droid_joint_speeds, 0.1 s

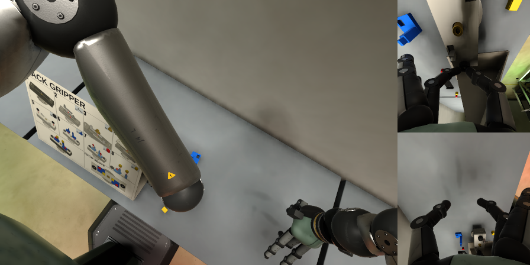R joints 116 76 -125 119 -79 0 -48, 404 -415 1006, -1 0 -100, -100 1 1, 52, tips 0 -35 145, 23 103 129, 0 34 147, -23 103 129. L joints 108 -21 -124 106 -67 12 -161, 345 -19 946, 8 33 -94, -98 22 -1, 8, tips 0 13 143, 23 -94 136, 0 -13 145, -23 -93 137. Torso joints 829. Base. Camera 274 -121 1582, 37 10 -93, 51 -85 11

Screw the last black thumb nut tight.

[0.00, 0.00, 0.00, 0.00, 0.00, 0.00, 0.00, 0.59, 0.000, 0.000, 0.000, 0.000, 0.000, 0.000, 0.000, 0.000, 0.000, 0.000, 0.000, 0.000, 0.01, -0.02, 0.01, 0.08, -0.02, -0.09, -0.11, 1.00, 0.000, 0.000, 0.000, 0.000, 0.000, 0.000, 0.000, 0.012, 0.001, 0.000, 0.017, 0.008, 0.000, 0.000, 0.000, 0.00]
